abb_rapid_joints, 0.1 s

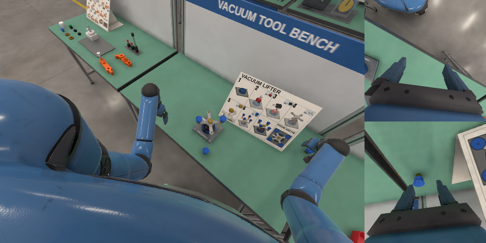R joints 27 27 66 3 -65 -7, 639 -485 78, 44 -16 -88, 35 94 0, 56. L joints 18 9 104 0 -113 -18, 460 336 121, 0 0 -100, 0 100 0, 94. Torso joints 741. Base. Camera 93 27 851, 47 20 -86, 39 -92 0
T_ROB_R: MoveAbsJ [26.8,27.0,65.6,3.2,-64.9,-6.7], vmax, fine, tool0;
T_ROB_R: g_MoveTo 56.3;
T_ROB_L: MoveAbsJ [17.6,8.9,104.4,0.0,-113.3,-17.6], vmax, fine, tool0;
T_ROB_L: g_MoveTo 94.0;
Set_torso [741.0];
Set_base [0.0,0.0,0.0];

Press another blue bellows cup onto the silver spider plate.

T_ROB_R: MoveAbsJ [27.6,30.7,57.4,2.3,-58.6,-5.1], vmax, fine, tool0;
T_ROB_L: MoveAbsJ [17.7,8.8,104.5,0.0,-113.3,-17.7], vmax, fine, tool0;
Set_base [0.1,-0.1,0.0];
